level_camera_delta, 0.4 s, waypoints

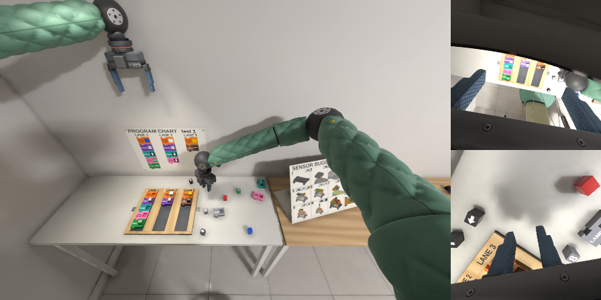R -103 692 516, -1 100 0, 78 1 -62, 30. L -345 185 605, 0 100 0, 100 0 0, 110. Camera 761, 0 63 77, 100 0 0

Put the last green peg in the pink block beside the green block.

R645501511500557500500 L501500500500500500500
